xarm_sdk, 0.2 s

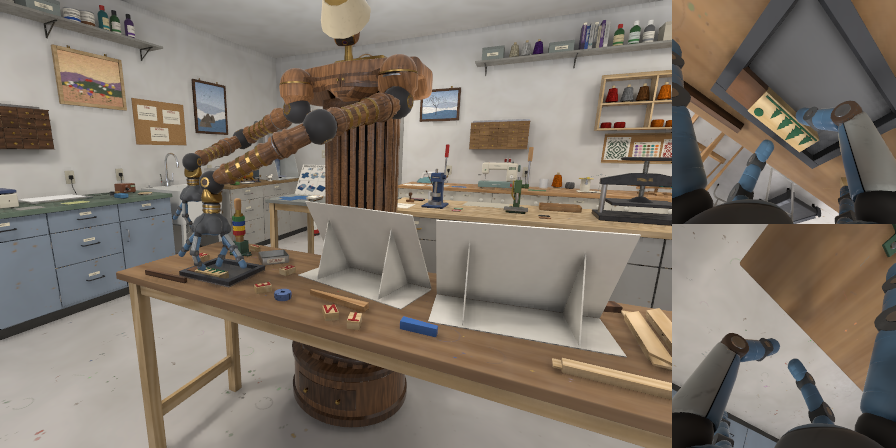R 391 -609 906, 0 1 -100, 100 2 0, 25, tips 0 -22 179, 146 0 158, 0 22 179, -146 0 158. L 671 -222 851, 11 1 -99, -99 -2 -11, 52, tips 0 36 179, 146 0 158, 0 -35 179, -145 0 158. Base. Camera 1493 707 1236, -87 -46 -20, -47 88 0
right.set_servo_cartesian([391.0, -609.4, 905.8, 179.8, -0.4, 91.0])
right.set_gripper_position(107)
right.move_thumb(0.0, -22.0, 178.7)
right.move_index(145.7, 0.0, 157.7)
right.move_middle(-0.3, 22.2, 178.9)
right.move_ring(-145.8, 0.0, 157.6)
left.set_servo_cartesian([671.0, -221.9, 851.1, -173.7, 0.2, -88.8])
left.set_gripper_position(226)
left.move_thumb(0.0, 36.2, 178.6)
left.move_index(145.6, 0.0, 157.6)
left.move_middle(-0.2, -35.4, 178.7)
left.move_ring(-145.4, 0.0, 157.7)
base.move(0.0, 0.0, 0.0)

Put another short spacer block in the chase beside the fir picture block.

right.set_servo_cartesian([390.9, -609.2, 906.0, 179.8, -0.4, 91.0])
right.set_gripper_position(106)
right.move_index(145.8, 0.0, 157.6)
right.move_middle(-0.3, 22.4, 178.7)
right.move_ring(-145.8, 0.0, 157.5)
left.set_servo_cartesian([671.2, -221.2, 895.9, -175.8, 0.1, -90.2])
left.set_gripper_position(246)
left.move_thumb(0.0, 38.2, 178.6)
left.move_index(145.0, 0.0, 158.4)
left.move_middle(-0.2, -38.4, 178.7)
left.move_ring(-145.5, 0.0, 157.6)
base.move(-0.2, 0.2, 0.0)
